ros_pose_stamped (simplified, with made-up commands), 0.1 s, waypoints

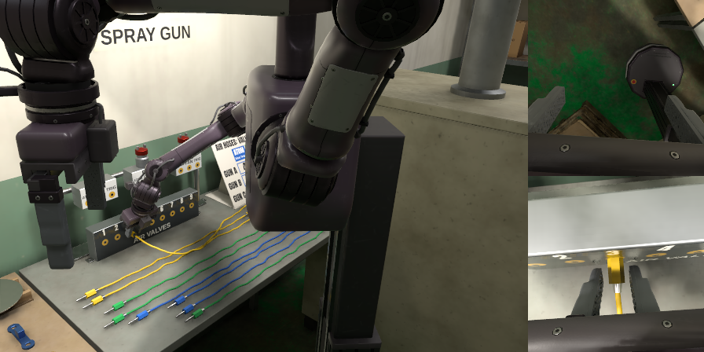R 498 -498 72, 35 -35 -87, -70 -71 0, 28. L 331 390 605, 0 0 -100, 0 -100 0, 110. Base. Camera 170 815 846, -8 -91 -40, -100 7 3
right_pose: {position: {x: 0.4982, y: -0.4981, z: 0.0723}, orientation: {x: 0.894, y: -0.367, z: 0.236, w: 0.097}}
right_gripper: {position: 0.0284}
left_pose: {position: {x: 0.3312, y: 0.3897, z: 0.6045}, orientation: {x: 1.000, y: 0.000, z: 0.001, w: 0.001}}
left_gripper: {position: 0.1100}
base: {forward: 0.0000, left: 0.0000, turn_left: 0.000}

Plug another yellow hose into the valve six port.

right_pose: {position: {x: 0.4832, y: -0.4833, z: 0.0922}, orientation: {x: 0.895, y: -0.362, z: 0.243, w: 0.096}}
left_pose: {position: {x: 0.3310, y: 0.3895, z: 0.6047}, orientation: {x: 1.000, y: 0.000, z: 0.001, w: 0.001}}
base: {forward: 0.0000, left: 0.0001, turn_left: 0.000}
